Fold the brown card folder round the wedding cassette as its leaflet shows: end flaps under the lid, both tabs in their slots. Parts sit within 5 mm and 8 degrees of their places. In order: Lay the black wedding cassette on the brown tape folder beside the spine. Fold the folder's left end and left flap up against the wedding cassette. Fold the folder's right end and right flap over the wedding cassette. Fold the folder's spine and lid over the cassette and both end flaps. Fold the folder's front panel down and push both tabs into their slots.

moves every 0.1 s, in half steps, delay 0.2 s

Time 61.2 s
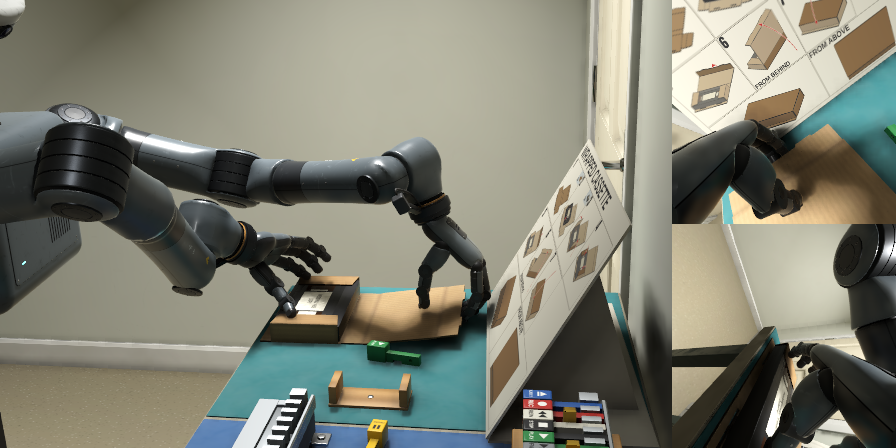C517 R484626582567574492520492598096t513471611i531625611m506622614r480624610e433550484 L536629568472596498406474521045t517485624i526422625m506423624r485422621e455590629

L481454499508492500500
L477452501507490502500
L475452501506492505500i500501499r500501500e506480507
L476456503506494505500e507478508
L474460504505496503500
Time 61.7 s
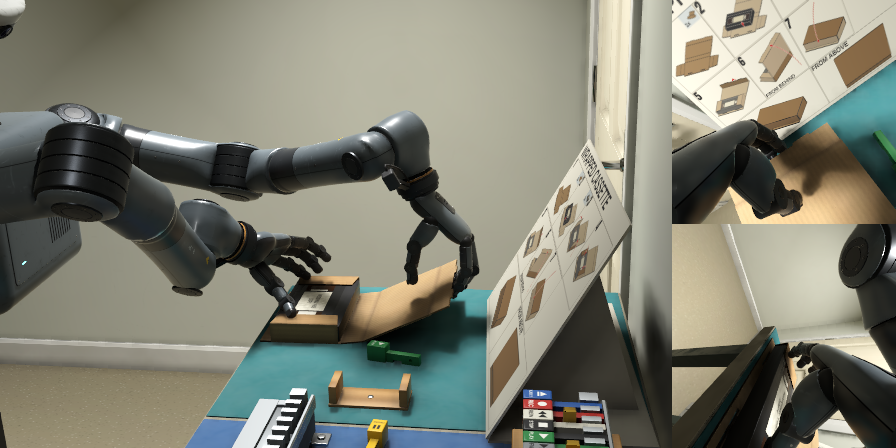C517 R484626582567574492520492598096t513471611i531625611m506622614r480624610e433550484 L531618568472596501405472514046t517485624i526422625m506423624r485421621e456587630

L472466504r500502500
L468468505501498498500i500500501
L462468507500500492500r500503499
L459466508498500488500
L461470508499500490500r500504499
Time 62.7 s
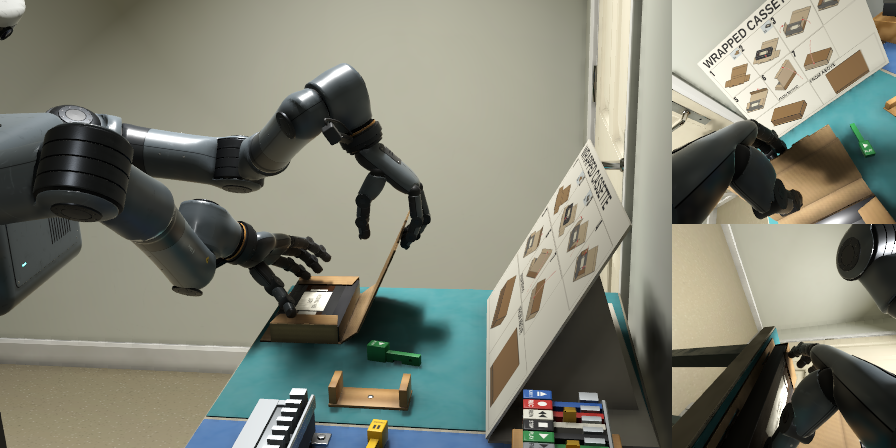C517 R484626582567574492520492598096t513471611i531625611m506622614r480624610e433550484 L515600571479598502403479510045t517484624i526423625m506422624r485422621e455587641

hold
L475490516498520494500t500504500i500496500m500496500r500499500
L450478534498542488500t500509500i501490500m500491500r499493500
L439478548497552484500t500514500i501485500m500485500r499487500
L440484551493556485500t500517500i502484499m500483500r498483500
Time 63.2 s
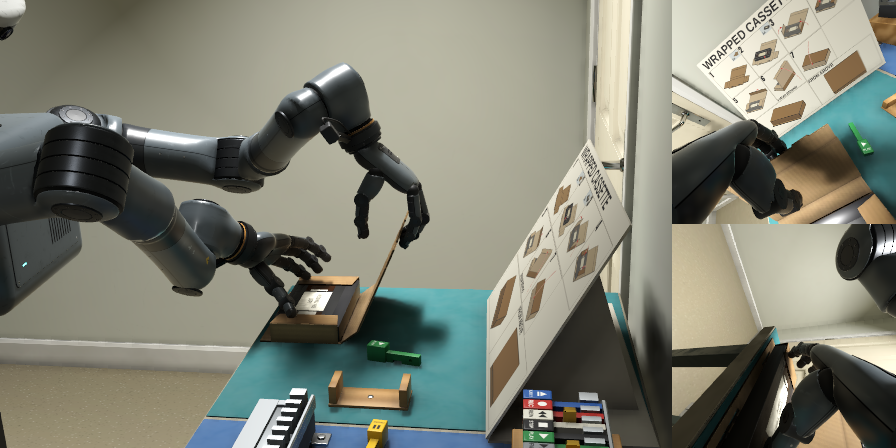C517 R484626582567574492520492598096t513471611i531625611m506622614r480624610e433550484 L513600572481598503403481515046t517485624i526422625m506422624r485422621e454588644

L445494552492556488500t500518499i502481498m500481500r498479500
L450500555492556488500t500515498i501485497m500485500r499487500
L455506558493556490500i501490498r499492500
L460514556491556492500i500496498r500496500
L469520551489554493500i500497498
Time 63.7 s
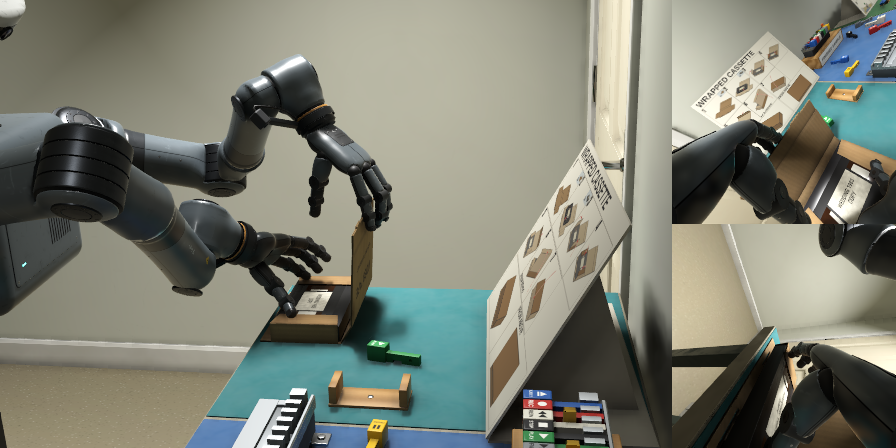C517 R484626582567574492520492598096t513471611i531625611m506622614r480624610e433550484 L498596585497600502421497562096t517508623i529392623m506397625r482398621e442595666

L479528548485552492500i500500499
L489536541481548491500i500503501
L497542532477544492500i499508503
L509540516473548494500i499512505
L520538502469552495500i499513505
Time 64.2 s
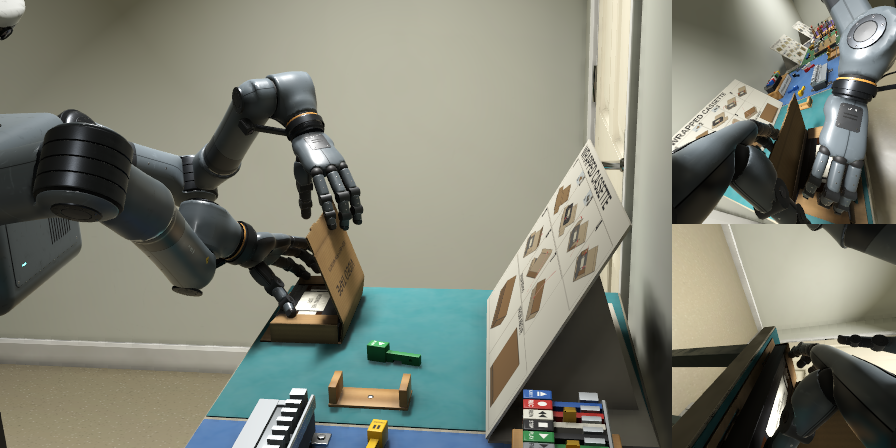C517 R484626582567574492520492598096t513471611i531625611m506622614r480624610e433550484 L490600597505599491456510589096t517512622i530387620m506393625r482394621e425604678

L523542501458542494500i499512504
L523548506446528495500
L518552511443516498500i499507502
L514550512448510499500i499506501
L508540506460506499500
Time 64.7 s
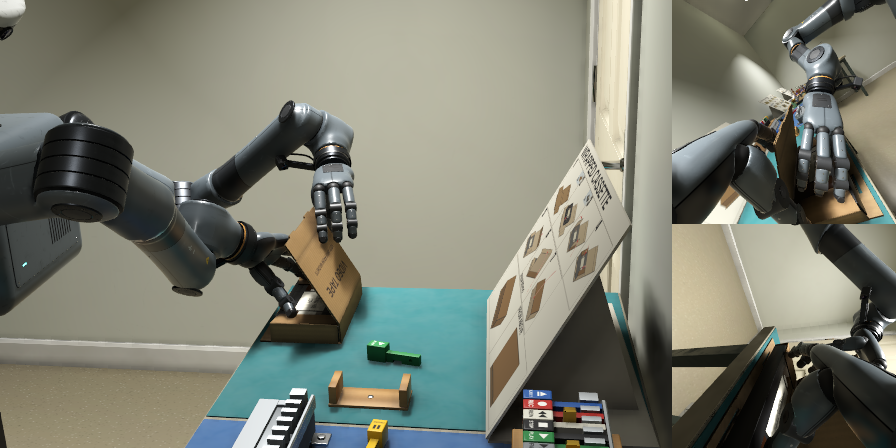C517 R484626582567574492520492598096t513471611i531625611m506622614r480624610e433550484 L493610598502590457495543590096t517512622i529399625m506393625r482394621e420617671

L505530496473502500500
L502520487487500500500i499506501
L498510480496500501500
L497506478
L498506480
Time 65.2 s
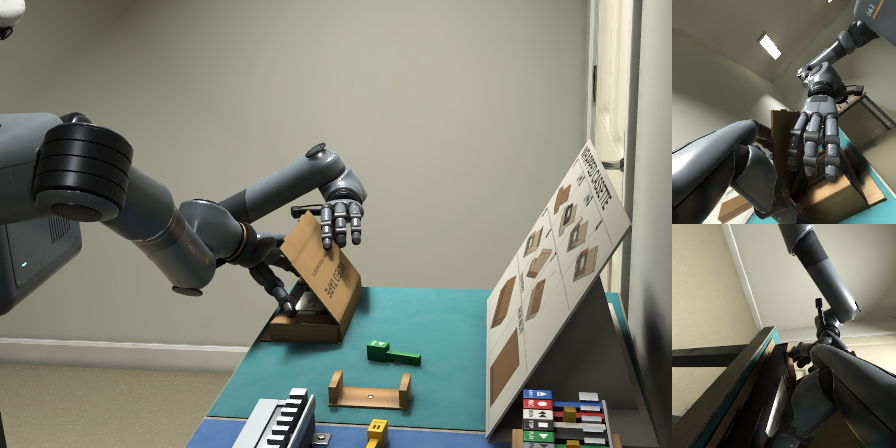C517 R484626582567574492520492598096t513471611i531625611m506622614r480624610e433550484 L495618598500567425501575567096t517512622i528402625m506393625r482394621e415627663

Li500503501
hold
hold
R496516499505492496500 L498504492504506499500t501497501
R490514501512484490500t504500501i500497502m500502500 L497506489508512500500
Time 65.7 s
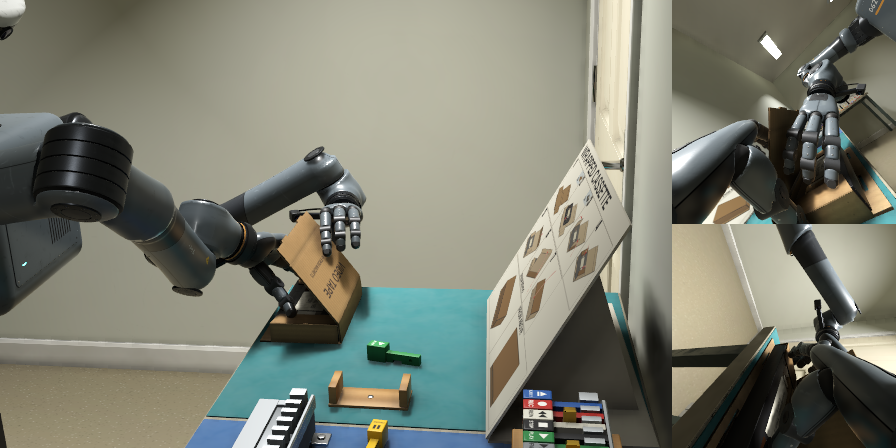C517 R484626582567574492520492598096t513471611i531625611m506622614r480624610e433550484 L495619595499566425500575566096t516514621i528405626m506393625r482394621e415627662

R482512497509474483500t505500501i500500499m500503499r500501499 L496506487515518500500t501496501
R478512496508466477500t507500501i500503498 L493506485518522499500t501497501i500501500
R474514495503460476500t508501501 L492508486522526497500i500499500
R472516492499458477500t510501502m500501499 L489510484526528496500
R476516490499458482500t511502503 L489512484529526493500t501497501
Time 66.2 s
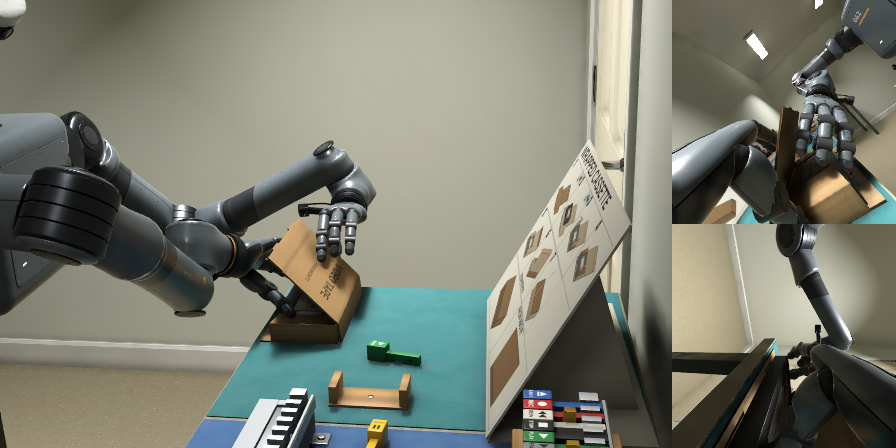C517 R479626583576564510499486599096t510468609i531623612m506624613r480624610e429560476 L493620594490573432511568572096t517513622i528407626m506393625r482394621e420624662

R480516489501464489500t512502503 L490512486531520491500i500498499
R486514489499472498500t513503503 L490512488531516491500i500497499
R491514492501482504500t514503503 L493512490527514492500
R499512496504490505500t515503503 L496510493517508495500i500499500
Rt515503503
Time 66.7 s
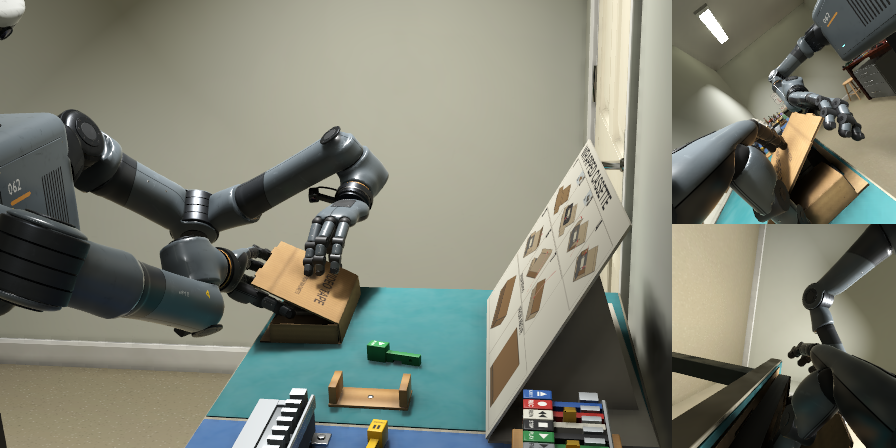C517 R474627582577556530467494594096t512468609i531624612m506625613r480624609e422568467 L490622592485588455529548583096t517512622i528404626m506393625r482394621e429617662

Rt515503503 L501506498
Rt515502503 Li500499500
Rt516502503
Lt500498500i500499500
Rt516503503 Li500498499
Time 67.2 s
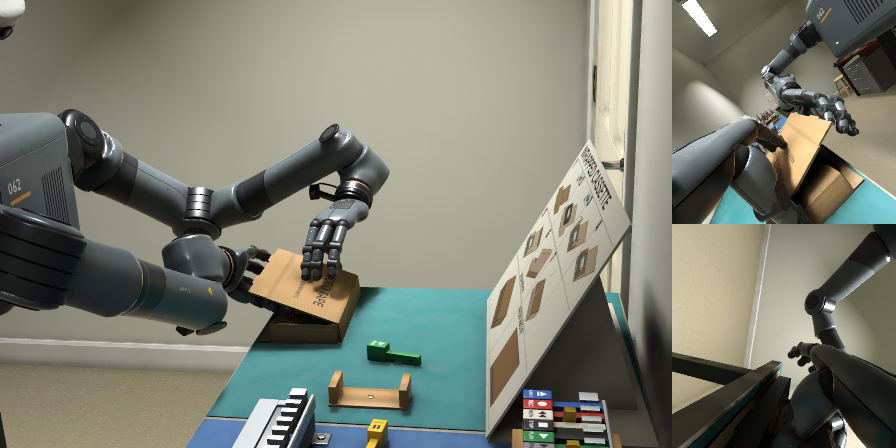C517 R473626581577556531465496594096t514469610i531624612m506625613r480624609e421568466 L490623592485590459532544584096t517512622i528403626m506393625r482394621e431616662

Rt517503503
Li500498499
hold
Rt517503503 Lt500498500
R500516500 Lt500496500i500501500
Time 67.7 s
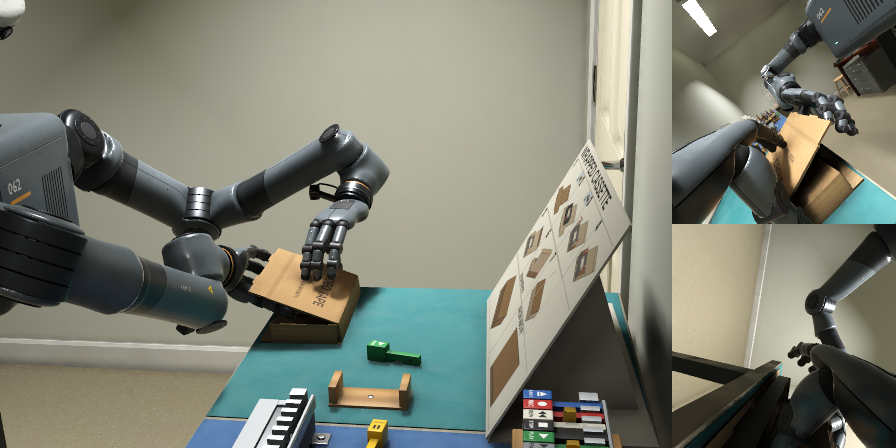C517 R473626581577556531465496594096t516468610i531624612m506625613r480624609e422567466 L490623592485590459532544584096t517511622i528401625m506393625r482394621e431616662

Rt517504503 Li500502501
hold
Li500503501
Li500504501
hold
Li500504501
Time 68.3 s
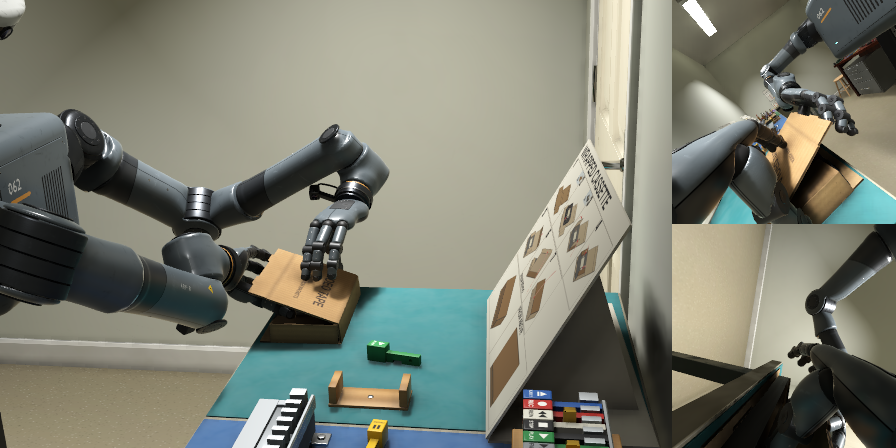C517 R473626581577556531465497594096t516469610i531624612m506625613r480624609e422567466 L490623592485590459532544584095t517509622i528402625m506393625r482394621e430616662

Li500503501
hold
Li500502500
Rt517504503 Li500501500
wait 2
Li500501500
hold
R500506500 Lt500498501
R499490498508500506500 Li500501500
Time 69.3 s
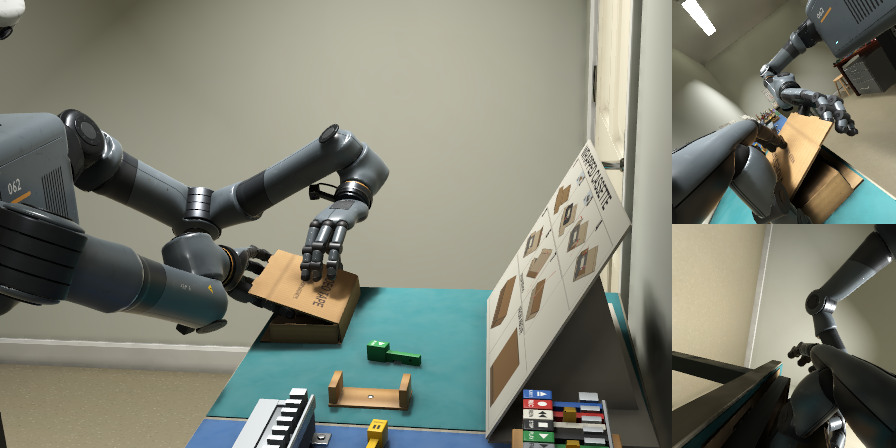C517 R473626581577556531465497594096t516469610i531624612m506625613r480624609e422567466 L490623592485590459532543584094t517509622i528403626m506393625r482394621e431616662

R498482501 Li500501500
R497486503t511502501
R496494507t508501501 Li500504501
R495500512t502501501
R494502516t499501501 Li499505501
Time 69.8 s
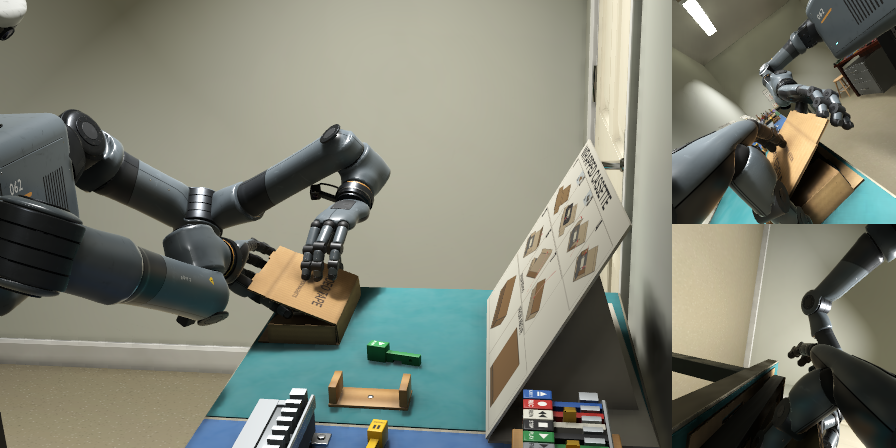C517 R474623581576557531465496593096t527471612i531624612m506625613r480625609e421564466 L490623591485590459532544584095t517509622i528400625m506393625r482394621e431616662

R496504520t497502501 Li499505501
R490504524t496502501 L500504500i499506501
R485502525t496501500
R471502530t499500500e521478523 L501504502504500499500
R459502531502502499500t495499499 L501506502508498498500i499506502
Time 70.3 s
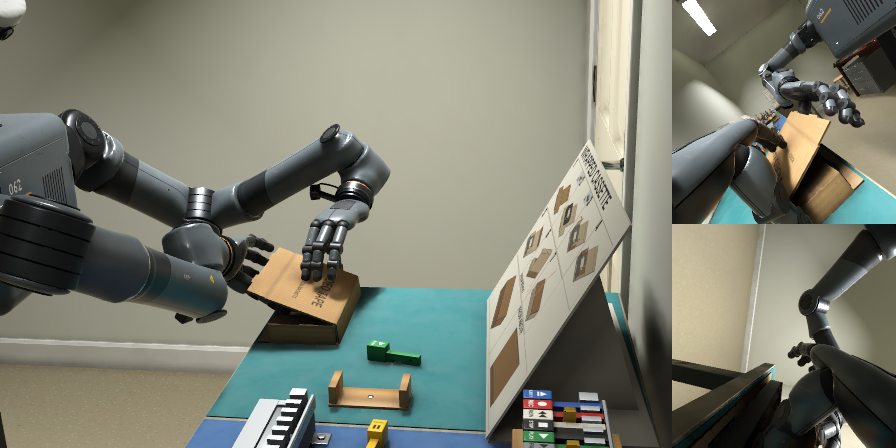C517 R473623585576557532465493594096t526469611i531624612m506625613r480625609e424564469 L490623591485590459532544584095t517509622i528402625m506393625r482394621e431616662

R447500533501504498500t494499499 L500508500511496497500
R440500531501506498500 L497510497515496495500t500501500i499507501
R452492527502508499500 L498512499520492492500t500503500
R471484523504512499500 L495514504526490490500t500504500i500504500
R493478519504512499500 L494512508529486491500i499505501
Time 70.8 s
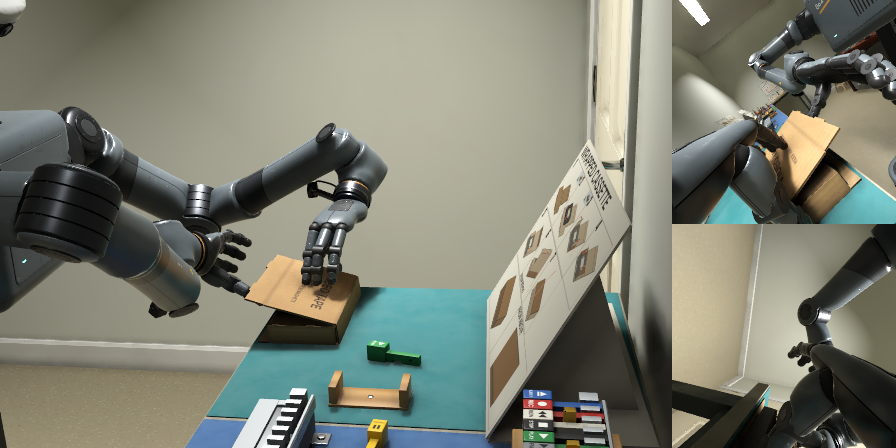C517 R462623593577556531467492594096t519470611i531624612m506625613r480625609e430558477 L490624591487592464532538587092t517508622i528404626m506393625r482394621e430614662

R515476514503512503500e508474519 L492508507527480492500
R532482509503508503500e502484514 L491502505529478493500
R539496505504504501500 L490494503536480493500i499505501
R535510500 L491492497538482493500i499505501
R524522497 L492494494534484496500m500502500
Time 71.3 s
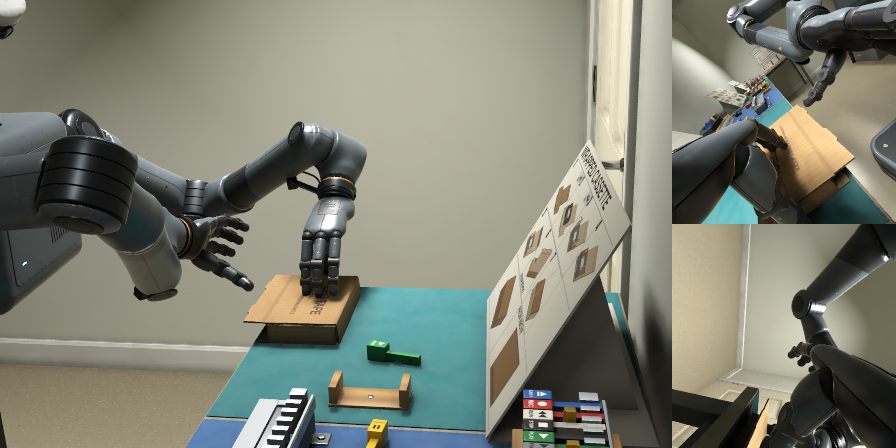C517 R460618598579556525477489597096t518469611i531624612m506625613r480625609e433553483 L488625593497599487520513597096t517512622i528403626m506393625r482394621e429613667

R515524500 L494496495525486499500
R506522500 L495500497516490499500i500502500m500502501
R502514501 L498502499510492499500m500503501
R502508499
Li501492499m500503502
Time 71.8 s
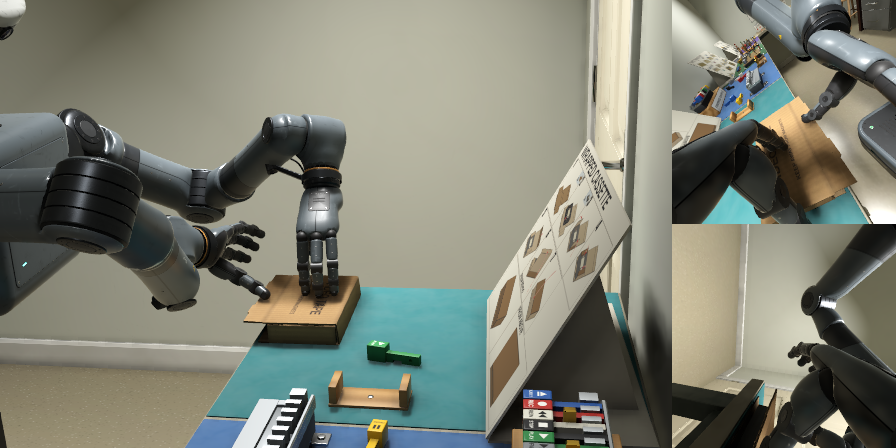C517 R466623598579555525478488597096t517469611i531624612m506625613r480625609e434559483 L486622592501600510507490599096t517512622i528406626m506392624r482394621e432608668

R502502499 Li501489498
Li501489498m500504502
Rt501499500 L502502501t500496501i500502499m500506500r500504500
R500502500 L502494501504498501500
Rt502499500 L503486497502488501500m500505500r500504500
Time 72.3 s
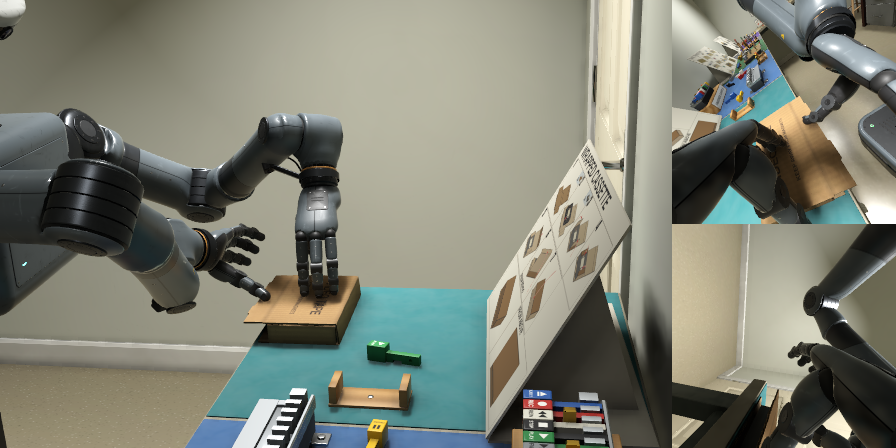C517 R465623598579555525478488597096t516469611i531624612m506625613r480625609e434560483 L486622592501599511505489599096t517512622i529397625m506392625r482394621e433607668

R498502501 L505480488500474500500t499497501i500499500m500501500r500504500
L506484479500460500500t500493501i500502500m500501500
R498502499 L507494475500450500500t500497500i500500501m500502500r500501500
R498502499t503500500 L509498474500444500500t500498500i500502500m500501500r500501500
R496502501 L511500474499442498500t500502499i500499500m500503500
